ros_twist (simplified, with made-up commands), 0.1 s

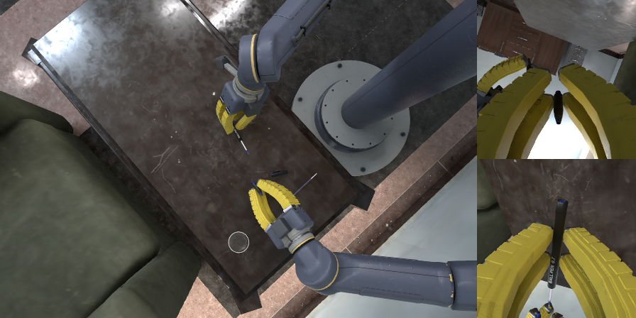R 552 -13 193, 36 25 -90, -92 -8 -39, 7. L 534 159 198, 26 -87 -42, 78 44 -43, 7. Camera 579 149 982, -2 -9 -100, -95 31 -1

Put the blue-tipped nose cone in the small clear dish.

right_twist: {linear: {x: -0.019, y: -0.042, z: -0.136}, angular: {x: -0.17, y: 0.24, z: 0.05}}
right_gripper: {position: 0.001}
left_twist: {linear: {x: 0.066, y: 0.163, z: -0.090}, angular: {x: 1.05, y: -1.62, z: -0.71}}
left_gripper: {position: 0.005}
